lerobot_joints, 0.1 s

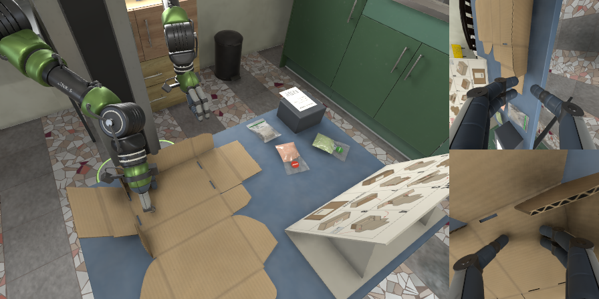R joints -29 0 73 -36 -48 -114, 461 -54 20, 1 6 -100, -95 30 1, 50, tips 0 -34 146, 12 33 147, -12 33 147. L joints -16 -36 109 -2 -67 16, 309 186 84, 72 -1 -69, -69 1 -72, 20, tips 0 19 145, 12 -18 146, -12 -18 146. Torso joints 788. Base. Camera 852 -83 640, -53 36 -77, 53 85 3
{"right_j1.pos": -29.3, "right_j2.pos": 0.5, "right_j3.pos": 73.1, "right_j4.pos": -35.6, "right_j5.pos": -48.2, "right_j6.pos": -113.6, "right_grip.pos": 40, "right_thumb_x.pos": 0.0, "right_thumb_y.pos": -34.3, "right_thumb_z.pos": 145.6, "right_index_x.pos": 11.5, "right_index_y.pos": 32.8, "right_index_z.pos": 146.5, "right_middle_x.pos": -11.5, "right_middle_y.pos": 33.5, "right_middle_z.pos": 146.6, "left_j1.pos": -15.9, "left_j2.pos": -36.4, "left_j3.pos": 109.3, "left_j4.pos": -1.8, "left_j5.pos": -67.0, "left_j6.pos": 15.8, "left_grip.pos": 15, "left_thumb_x.pos": 0.0, "left_thumb_y.pos": 18.8, "left_thumb_z.pos": 145.1, "left_index_x.pos": 11.5, "left_index_y.pos": -17.6, "left_index_z.pos": 146.5, "left_middle_x.pos": -11.5, "left_middle_y.pos": -18.0, "left_middle_z.pos": 146.5, "t1.pos": 787.9, "forward.pos": 0.0, "left.pos": 0.0, "turn_left.pos": 0.0}

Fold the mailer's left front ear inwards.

{"right_j1.pos": -29.3, "right_j2.pos": 0.5, "right_j3.pos": 71.1, "right_j4.pos": -37.3, "right_j5.pos": -46.1, "right_j6.pos": -111.1, "right_grip.pos": 40, "right_thumb_x.pos": 0.0, "right_thumb_y.pos": -34.8, "right_thumb_z.pos": 145.9, "right_index_x.pos": 11.5, "right_index_y.pos": 32.0, "right_index_z.pos": 149.3, "right_middle_x.pos": -11.5, "right_middle_y.pos": 32.8, "right_middle_z.pos": 146.5, "left_j1.pos": -14.4, "left_j2.pos": -34.4, "left_j3.pos": 105.4, "left_j4.pos": -1.6, "left_j5.pos": -65.2, "left_j6.pos": 14.2, "left_grip.pos": 16, "left_thumb_x.pos": 0.0, "left_thumb_y.pos": 19.1, "left_thumb_z.pos": 145.1, "left_index_x.pos": 11.5, "left_index_y.pos": -17.9, "left_index_z.pos": 146.6, "left_middle_x.pos": -11.5, "left_middle_y.pos": -18.4, "left_middle_z.pos": 146.5, "t1.pos": 786.8, "forward.pos": 0.0, "left.pos": 0.1, "turn_left.pos": 0.0}
